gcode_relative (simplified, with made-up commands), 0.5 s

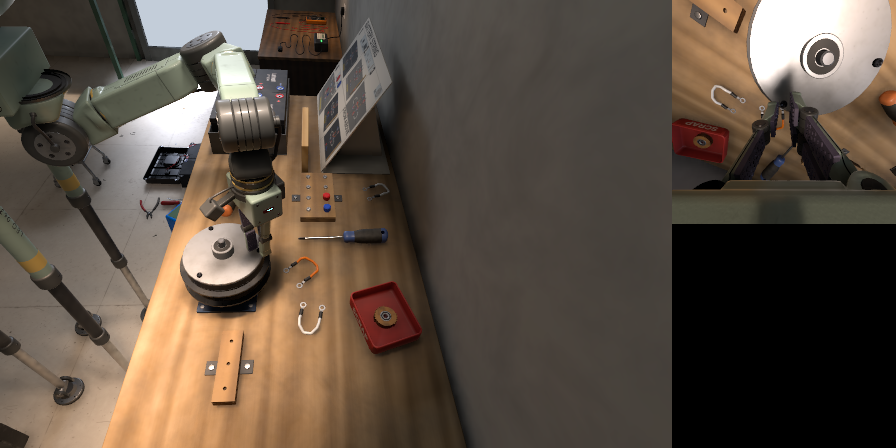R 629 -327 118, 0 0 -100, -45 89 0, 14. Camera 649 -766 636, 18 66 -73, 98 -19 7

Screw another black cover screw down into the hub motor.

G91 G1 X-6.0 Y2.4 Z-0.1 A0.3 B0.0 C63.8 S13.9
